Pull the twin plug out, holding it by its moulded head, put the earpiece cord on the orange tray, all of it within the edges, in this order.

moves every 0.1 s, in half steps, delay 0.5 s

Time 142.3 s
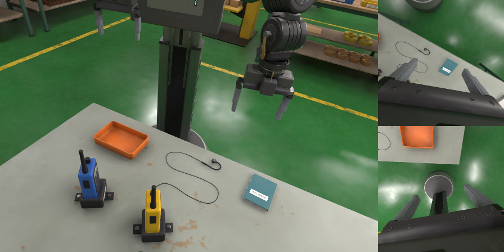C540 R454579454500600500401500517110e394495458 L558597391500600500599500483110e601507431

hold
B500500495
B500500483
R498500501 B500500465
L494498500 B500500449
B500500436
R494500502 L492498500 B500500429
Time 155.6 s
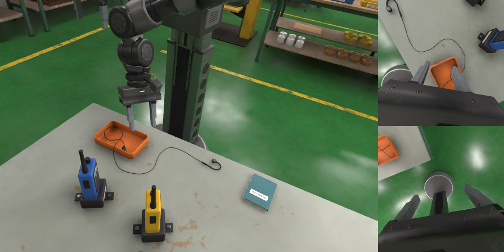C540 R426579477500600500415500552110e372495504 L484623396512595472413497451054e518522401

L625530478516470512500e656548526
L615542481515472510500e635550531
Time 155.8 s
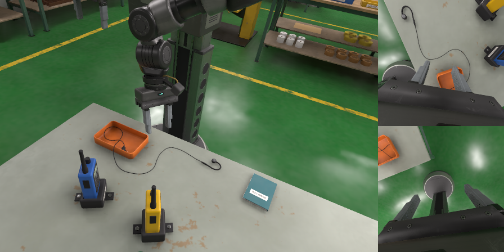C540 R426579477500600500415500552110e372495504 L496622394510597478418496442054e533520398

L601554483513474509500e613562533
L573556488510478508500
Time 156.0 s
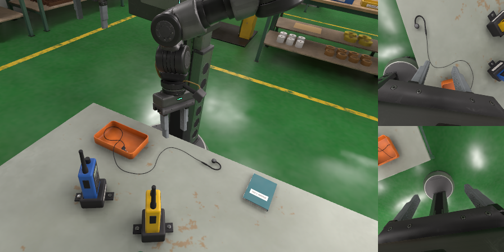C540 R426579477500600500415500552110e372495504 L508622392509598484425496434054e548520397

L543550492508482506500
L517536495
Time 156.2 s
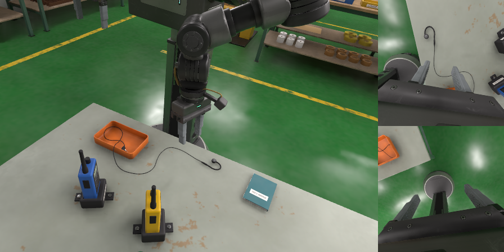C540 R426579477500600500415500552110e372495504 L520625390506599490431497427054e563523398

L506518498501496502500
hold
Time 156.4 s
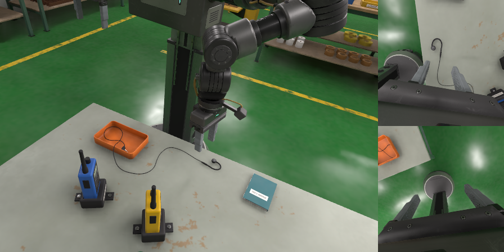C540 R426579477500600500415500552110e372495504 L530629388503600495438498421054e577528400

hold
L498498501500500500500
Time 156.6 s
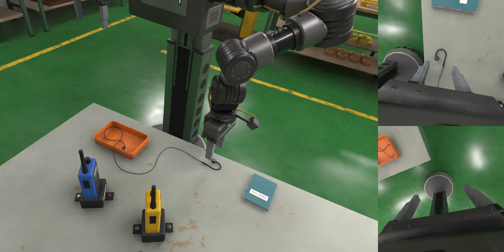C540 R426579477500600500415500552110e372495504 L537634387501600499444500417054e586534403

L500500500
hold
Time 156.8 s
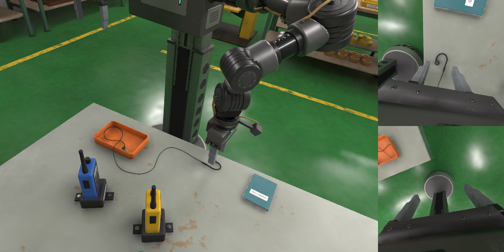C540 R426579477500600500415500552110e372495504 L538638387500600500447500415054e587537404

hold
hold
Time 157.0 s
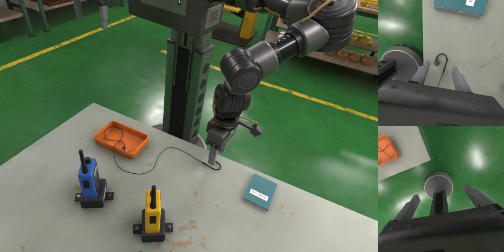C540 R426579477500600500415500552110e372495504 L538638387500600500447500415054e588537404

L500518500
L500536500
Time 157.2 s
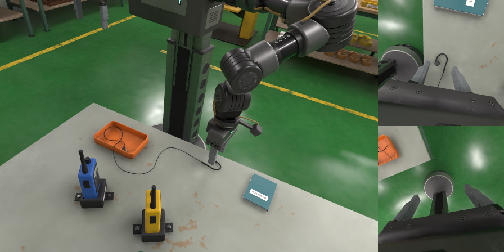C540 R426579477500600500415500552110e372495504 L538638387500600500447500415054e588537404

L500550500500502500500
L499548498500502500474
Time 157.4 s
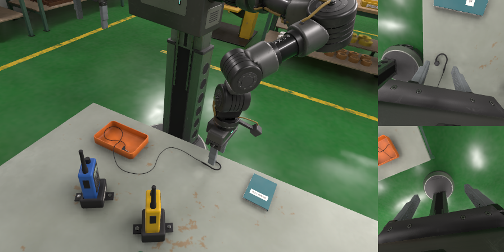C540 R426579477500600500415500552110e372495504 L538638387500600500447500415054e588537404

L500532500
hold
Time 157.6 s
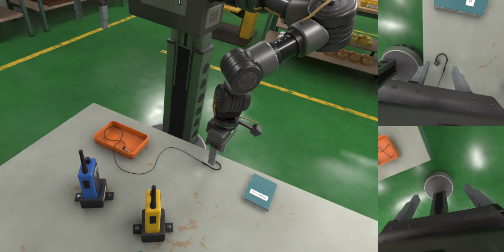C540 R426579477500600500415500552110e372495504 L538638387500600500447500415054e588537404

hold
hold
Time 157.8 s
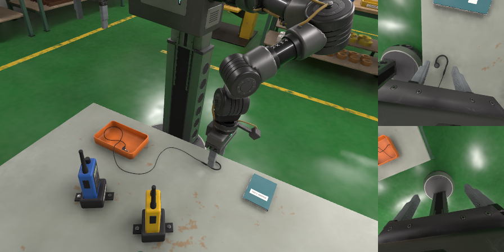C540 R426579477500600500415500552110e372495504 L538643387500600500446500416054e586540403

hold
L498498501500500500493
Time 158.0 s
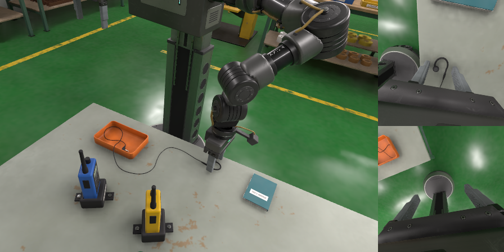C540 R426579477500600500415500552110e372495504 L538646386500600500446500416050e586541403

L491474511
L478444525
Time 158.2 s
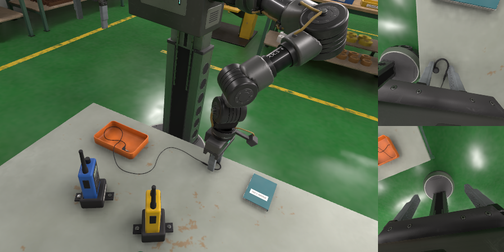C540 R426579477500600500415500552110e372495504 L538647387500600500446500416035e586542403

L457408539500502500500e489450497
L438390546
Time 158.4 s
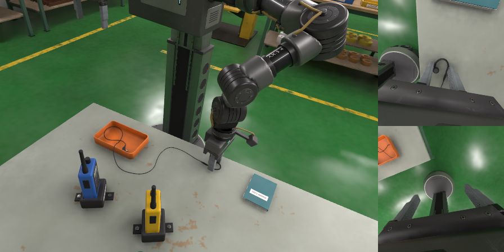C540 R426579477500600500415500552110e372495504 L538647387500600500446500416035e585542403

L410384541
L390392536502502499500
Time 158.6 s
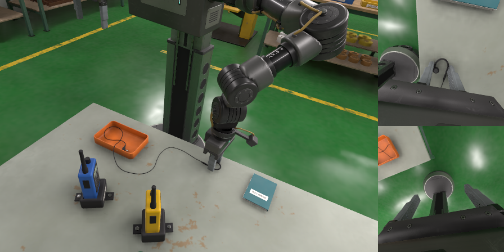C540 R426579477500600500415500552110e372495504 L538647387500600500446500416035e585542403

L374404532
L376414532502502499500e383424482
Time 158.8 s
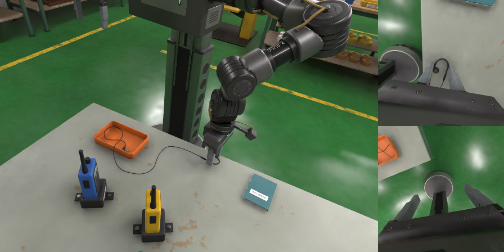C540 R426579477500600500415500552110e372495504 L536641389500600500446499416035e586540403

L397418539500502500500e397416495
L418418547500502500500e419418506
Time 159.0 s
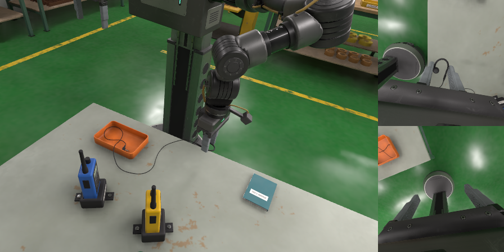C540 R426579477500600500415500552110e372495504 L530630393499600499445499416035e584535403

L441416564500502500500
L450414574502502499500e448422521
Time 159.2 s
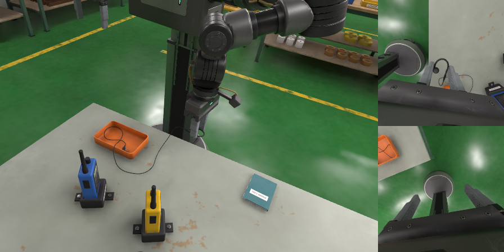C540 R426579477500600500415500552110e372495504 L519620397499600500445499417035e577529401

L447408585e440406531
L434404591502504499500e428404538
